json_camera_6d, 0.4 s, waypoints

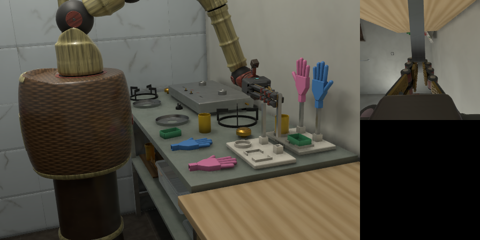R 317 -69 1281, 27 37 -89, 96 -13 24, 11. Base. Camera 1322, -5 -96 -27
{"arm": {"position": [0.317, -0.069, 1.281], "rotation": [0.022, 0.920, 0.391, 0.962, -0.126, 0.242], "gripper": 0.011}, "base": [0.000, 0.000, 0.000]}

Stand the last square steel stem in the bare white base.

{"arm": {"position": [0.318, -0.056, 1.288], "rotation": [0.020, 0.921, 0.390, 0.960, -0.127, 0.250], "gripper": 0.000}, "base": [0.000, 0.000, 0.000]}
